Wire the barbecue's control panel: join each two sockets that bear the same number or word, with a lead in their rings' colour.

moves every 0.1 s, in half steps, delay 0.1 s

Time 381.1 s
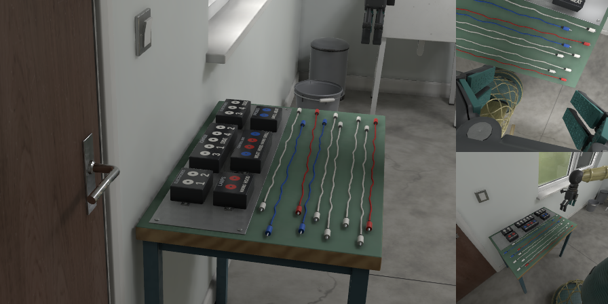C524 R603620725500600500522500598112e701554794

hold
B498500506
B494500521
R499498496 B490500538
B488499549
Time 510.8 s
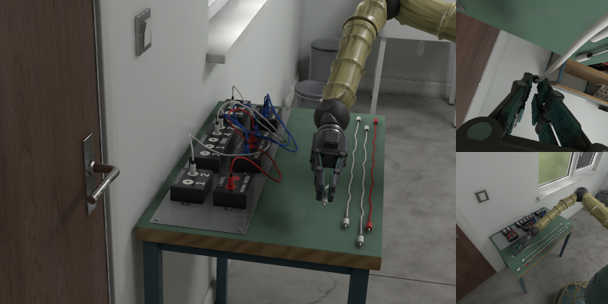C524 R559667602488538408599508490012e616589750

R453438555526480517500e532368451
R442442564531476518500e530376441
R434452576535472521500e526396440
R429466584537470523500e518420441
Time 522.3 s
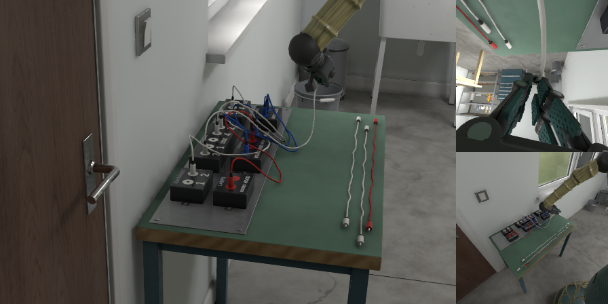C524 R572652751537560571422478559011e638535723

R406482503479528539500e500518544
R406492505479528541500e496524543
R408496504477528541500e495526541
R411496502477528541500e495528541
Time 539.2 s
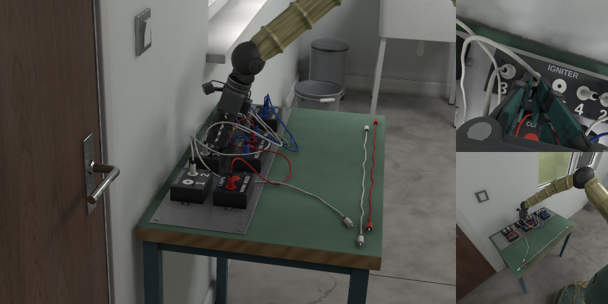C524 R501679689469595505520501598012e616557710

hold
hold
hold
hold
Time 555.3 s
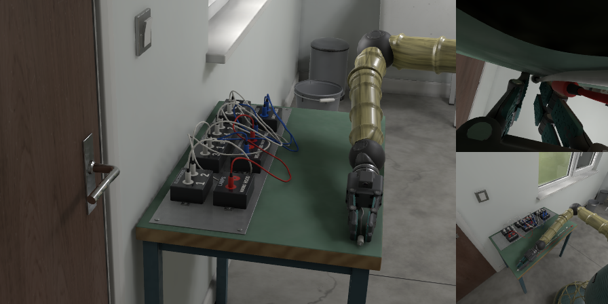C524 R580689591482531407598500481018e614636757

R500500500500500500500
hold
hold
hold
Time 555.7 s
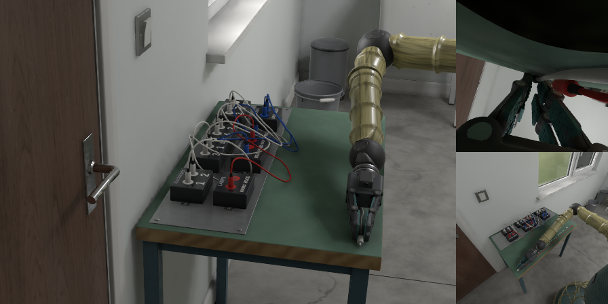C524 R580689591482531407598500481012e614636758

hold
R502482498
R500460500
R497436505505498503500
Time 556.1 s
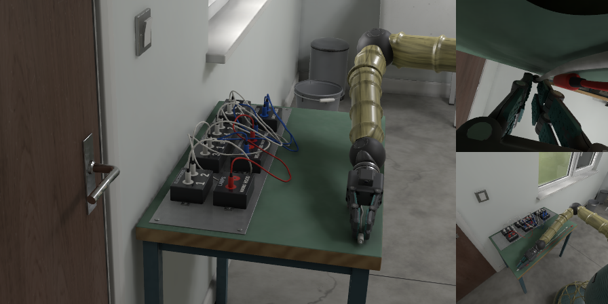C524 R580685591482531407598500481012e614633758

R493420507509494505500
R488422514511490507500
R479436525513488508500
R472446534513488508500
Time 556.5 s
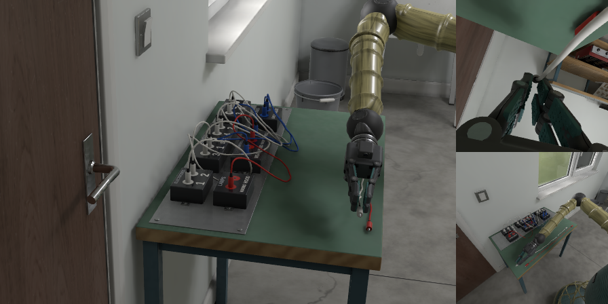C524 R577670595486537408599507487012e615604755

R471448538515490508500e528368484
R464450547517488510500e533370477
R455452559522484513500e540366470
R449452568524480515500e544374466
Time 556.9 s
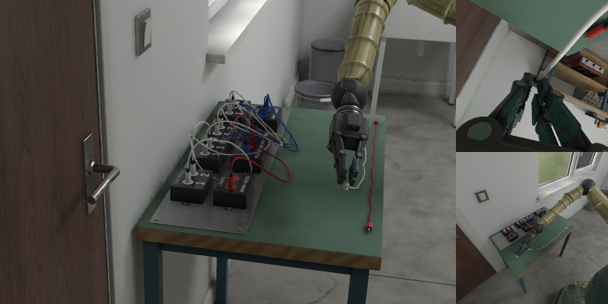C524 R569659605491547412599515498012e622576752

R439456583528478516500
R430462594531476518500
R423474601533474520500
R421486606535472521500
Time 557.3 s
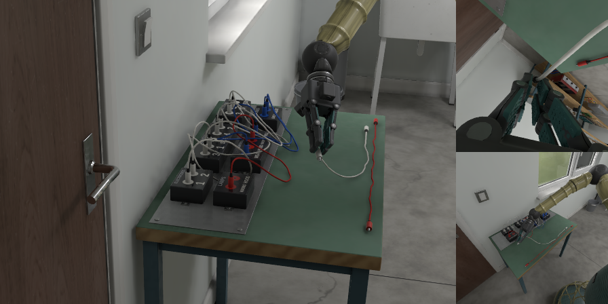C524 R555651626499564423594527520012e630556744

R422492607535472523500
R421496606535472523500
R422498607537472523500e494486469
R422498607537470523500
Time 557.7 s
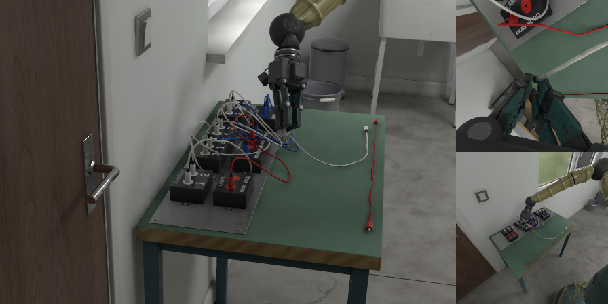C524 R538649649501581442582533547012e631550738

R424498609537470523500
R424500609538470525500
R424500607538470525500
R425502605540468525500
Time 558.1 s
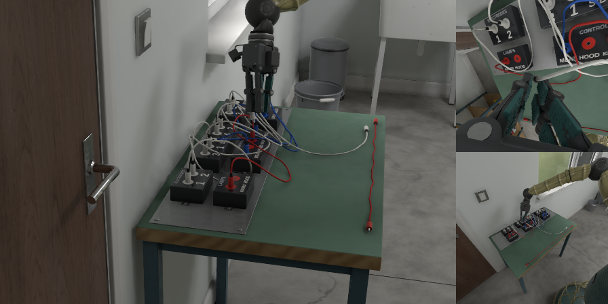C524 R521648673496594465562530572012e629550732

R431504602540468527500e487502478
R436508595540468527500e490504483
R443516586540468527500e489502479
R453532571540468525500e491498475
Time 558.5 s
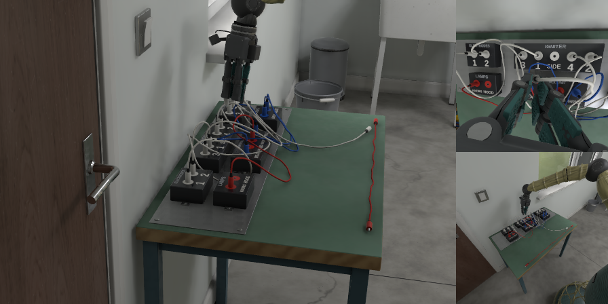C524 R507649695483598490538516591012e626550728

R473554540535472521500e490496469
R490574515529478518500e487498465
R498584500518486512500e482510468
R501582496507492505500
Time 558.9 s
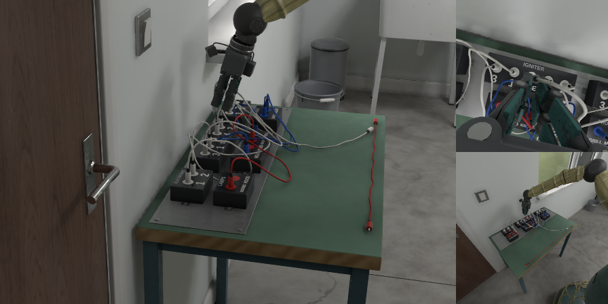C524 R503663701471595506522500598012e623551722

R501566496
R502544500
R502520498500500502500
hold
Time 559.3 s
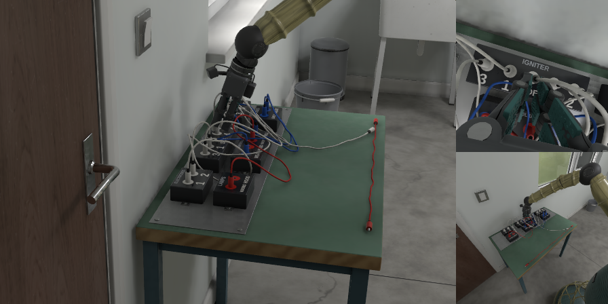C524 R504673701470595506520500598012e621554721

hold
hold
R498502500
R498506500
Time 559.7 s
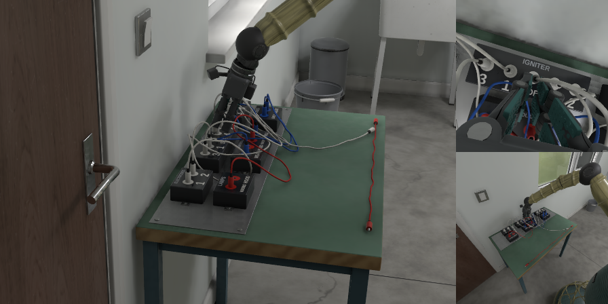C524 R503673701469595507520500598012e620554720

R500512500
R500518500498500500500
R500522498
R500524500
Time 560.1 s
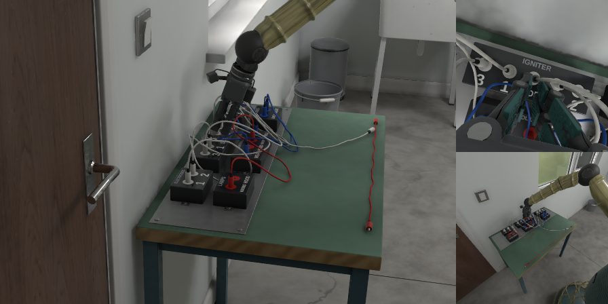C524 R503677701469595506520501598012e619556720

R500524500
R500524500
R500526500
R500526500
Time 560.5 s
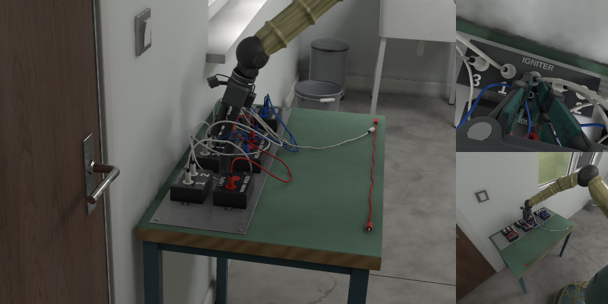C524 R503679701468595506521501598012e618557720

hold
hold
R500516500
R500510500
R500504500
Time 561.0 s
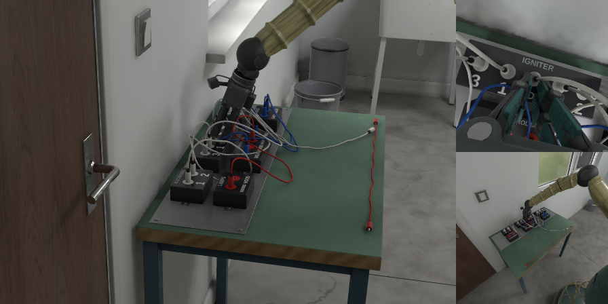C524 R503679701468594506521501598012e618557719

R502498500
R502496500
hold
hold
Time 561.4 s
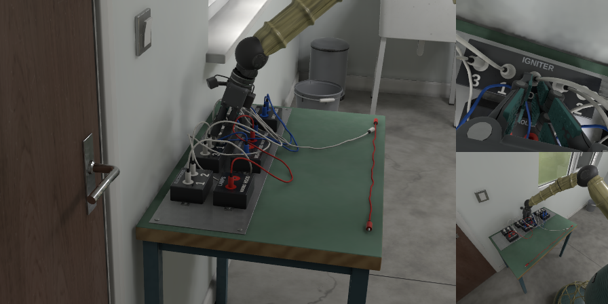C524 R503679701469595506520501598012e618557720

R502496498500500500516
hold
hold
R500500500
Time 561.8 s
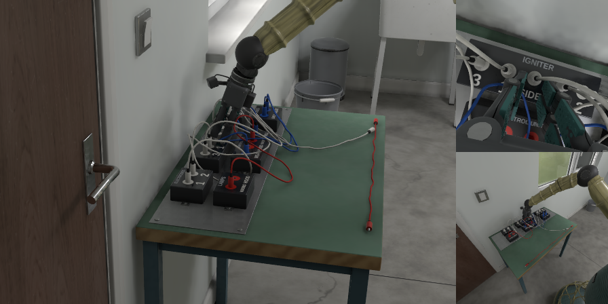C524 R503679701469595506520501598028e619557720

hold
hold
hold
R504484499e507492507
R508466497e515482508
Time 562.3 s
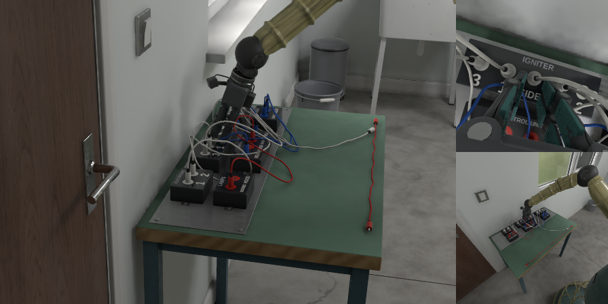C524 R503679701469595506520501598028e619556720

R514444496e525468507
R520430495e531460506
R520422495e535456507
R518426496e533462508
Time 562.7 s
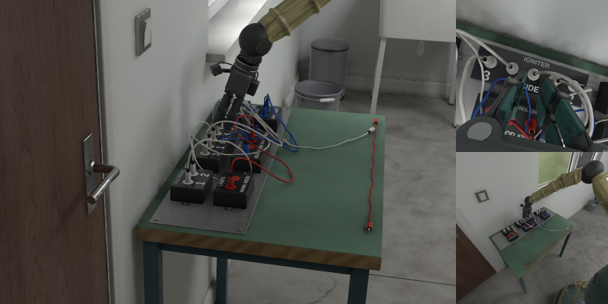C524 R507666700469595506520501598028e626548722

R514442496e527470504
R510460497e518480502
R506480497e510490501
R502494500e502498502
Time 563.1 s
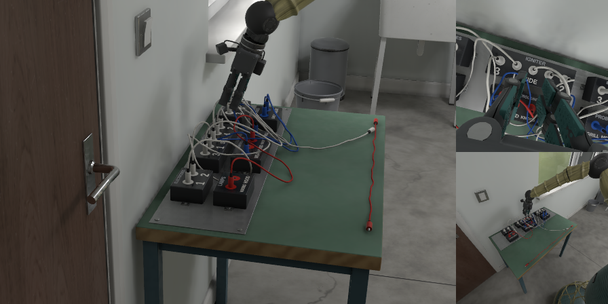C524 R509654699469595506520501598028e630543722

Re498502500
hold
hold
hold
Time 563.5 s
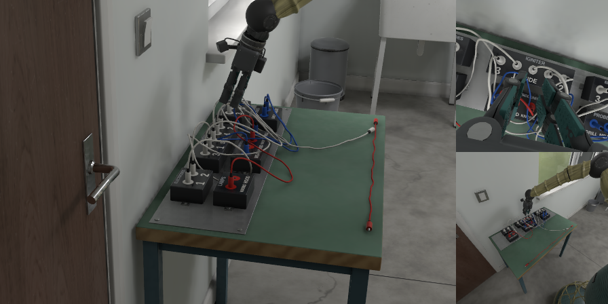C524 R509654700469595506520501598028e630543723

R517498508503496494500
R539496517506490485500
R567492529510484472500
R590490540515480462500e522490529
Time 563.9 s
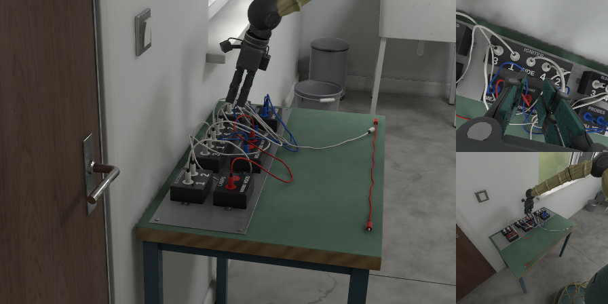C524 R517654703479598508513494599028e633542725

R603490545518476457500e522488527
R607490546518474455500
R607490546518474453500
R605490544518474451500
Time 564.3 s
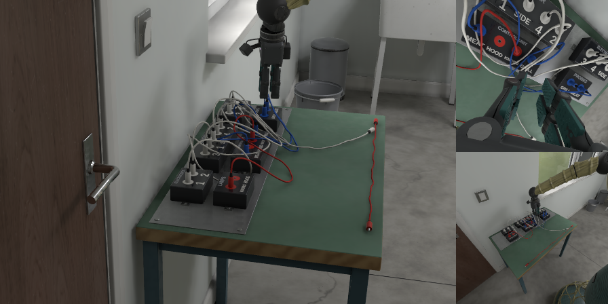C524 R540651713508598520490481598028e638538730

R605492544518474451500e510490499
R603492545520474453500e510490497
R603492545520474453500e509490491
R605494542520474453500e506488485
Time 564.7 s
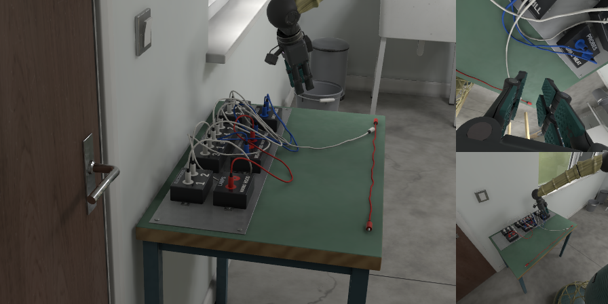C524 R562650723534587537464476590028e641535730

R602494541520474453500e504488483
R602494541520474453500e504488483
R602498541518476453500e502490482
R600502539518476453500e499494480
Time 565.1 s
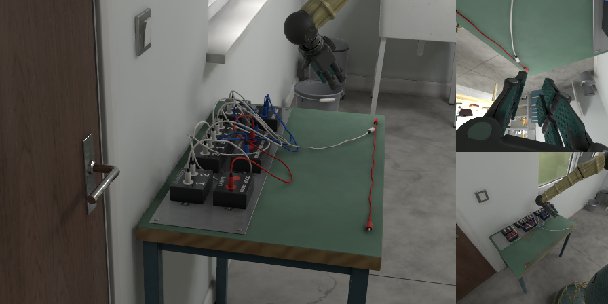C524 R585649733551566556440481578028e643532727

R602512539520474453500e491500479
R600526537518474453500e481508478
R589548532517478459500e465522481
R572566529514482466500e451538482
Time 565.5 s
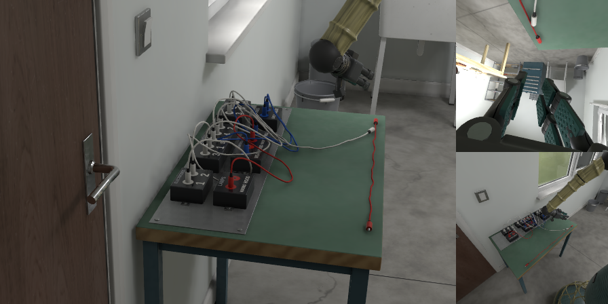C524 R606655741556539573423494563028e639534723

R545576516509488479500e446550487
R521580507505494489500e447554495
R508576501e449554499
R502568500e458546500
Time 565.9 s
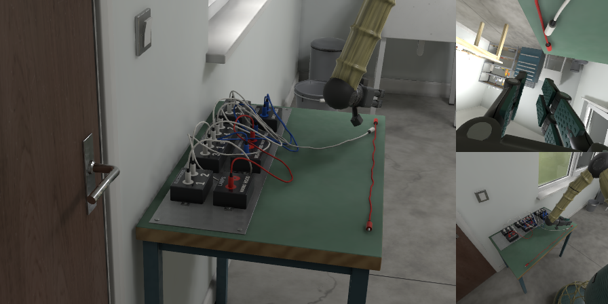C524 R612671743556530577419500558028e627546721

R502550498e472536500
R502532498
R500516500
R500504500
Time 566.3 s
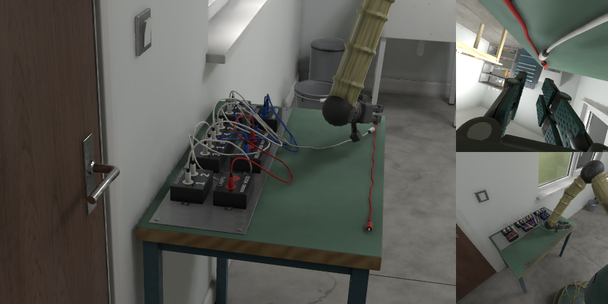C524 R612679743556530577419500558028e623552721

hold
hold
R498502500500500500492
R498508502
R496514503500502502500
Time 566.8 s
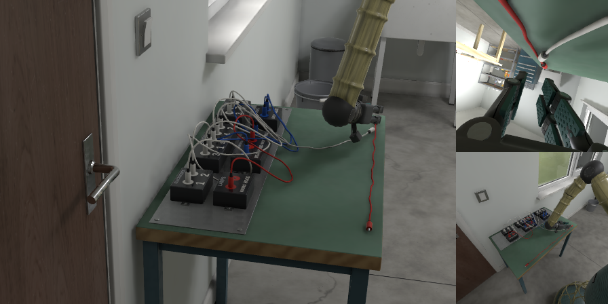C524 R612680743556530577419500558020e622552721

R496520503
R498524502
R498524502
R498524502e489518508
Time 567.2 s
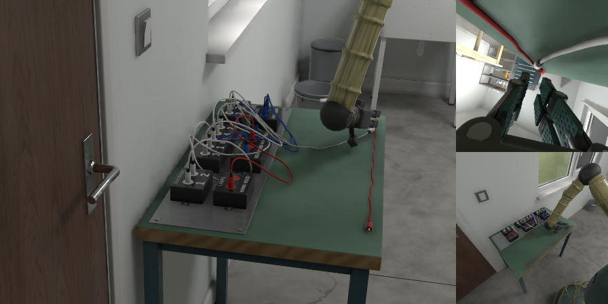C524 R611685744556531577419500559020e619556721

R500522500
R500516500
R500510500
hold
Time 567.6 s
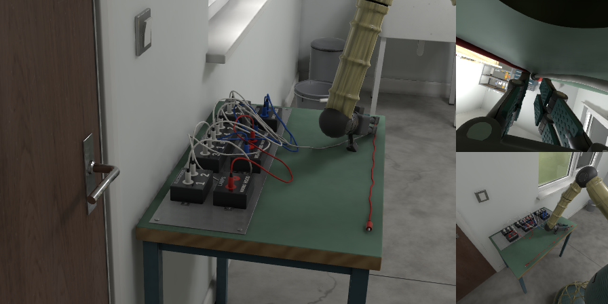C524 R611688744556530577419500559020e617559721

hold
R500504500498500502480
hold
hold
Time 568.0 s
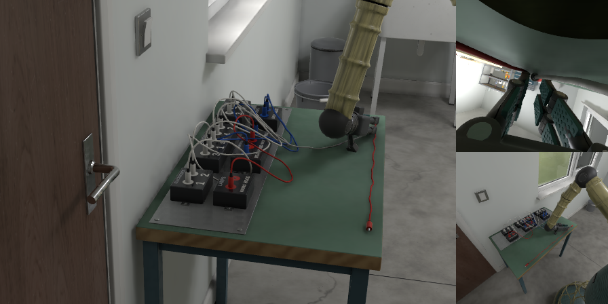C524 R611689744556531577419500559014e618559721

hold
hold
hold
hold
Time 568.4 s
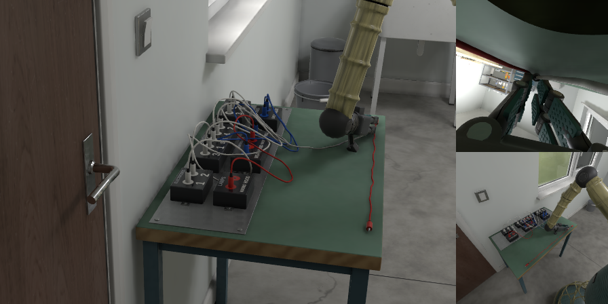C524 R611689744556531577419500559012e618559721

R498488500
R498466500
R496432503499502504500e542444512
R490406503497506508500e562426522
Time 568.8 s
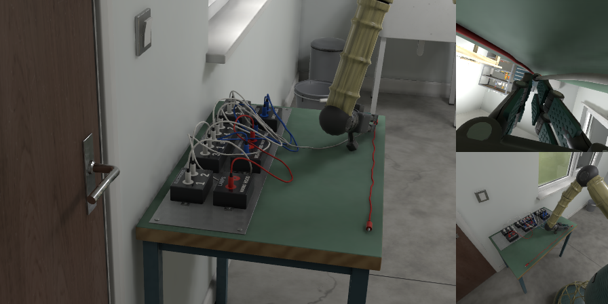C524 R611684744556532577419499559012e622552722

R471398512492510517500e577422530
R448400519491514525500e580432538
R425406526488520532500e570448543
R411420530486522534500e554468543
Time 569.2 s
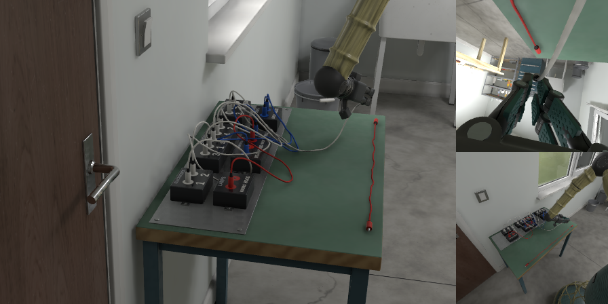C524 R602662747556545569426491566012e639537730

R398442536487522538500e538488545
R392460539485522540500e525504547
R390474539484524543500e512516547
R388488539484524545500e504524548
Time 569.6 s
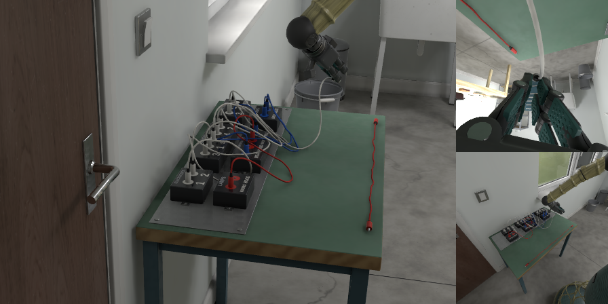C524 R580650755551568553443481580012e645537741

R390496539486524544500e498530547
R390496539484524545500e498532545
R394498537484524547500e498534543
R398500536484524547500e497534541
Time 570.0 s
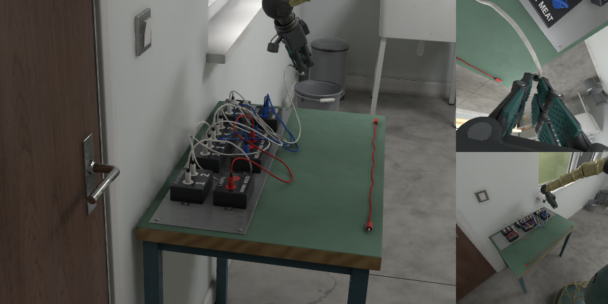C524 R556648764534587535467477591012e644545750

R400502534484524545500e497534539
R402502534484524545500e499536538
R407504529484526547500e503532538
R417508527484526547500e507530539
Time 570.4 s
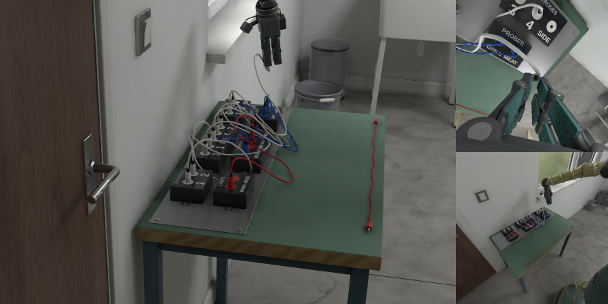C524 R534648771508598519492482598012e643552758

R428518522484524545500
R444534518484522543500
R467558511487520538500
R490572503490516530500
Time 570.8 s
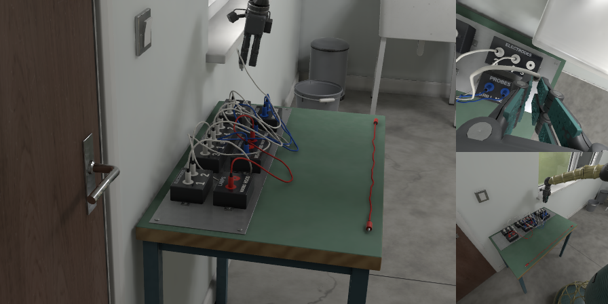C524 R520653776480598508514494599012e646558766

R502578498494510517500e507522525
R503576495497504506500
R501562496
R502542498
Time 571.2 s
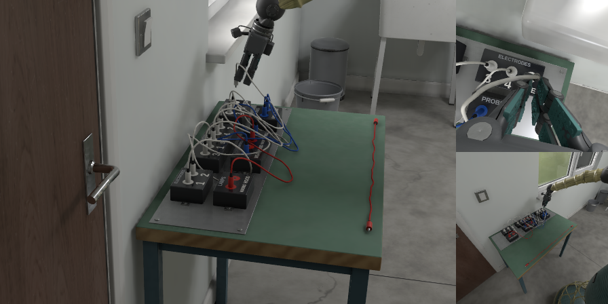C524 R519669777470595506521500598012e645562769

R502518498
R502504498
hold
hold
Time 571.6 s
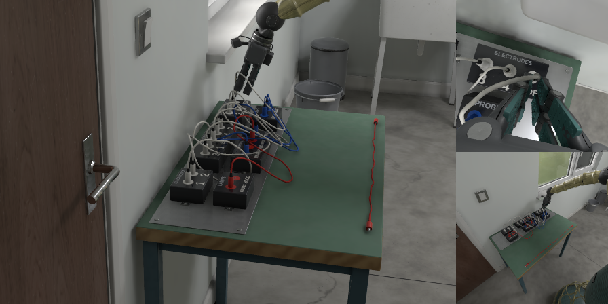C524 R520673776470595506521500598012e644563769

R502502498
R501504496
R501510496
R500516498
R500522500498500502500
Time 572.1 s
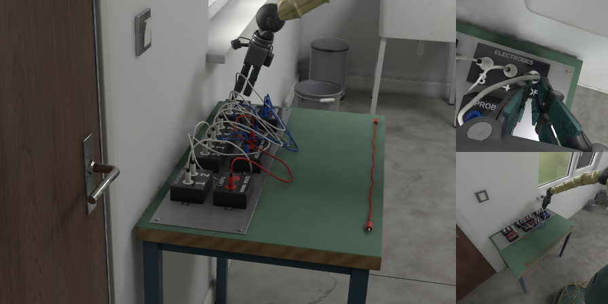C524 R520675776470595506521500598012e643564769

R500524500
R502522500500500500500
R500524498
R500528498
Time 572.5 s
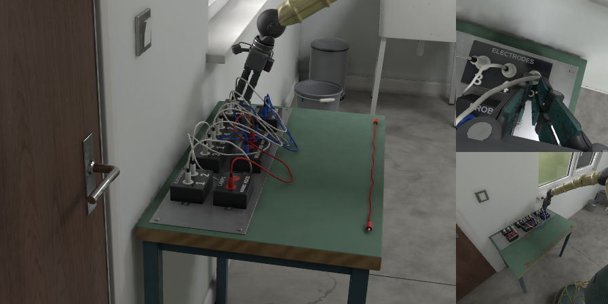C524 R520678776468595506521501598011e643565769

R502530500
R502530500
hold
R502516498
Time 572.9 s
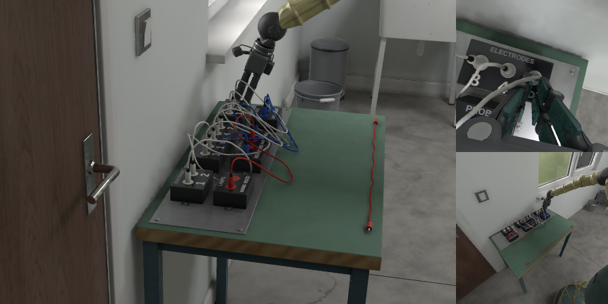C524 R520679776467594506521501598011e643565769

R502510498
R502504498
R502498498
R500496498
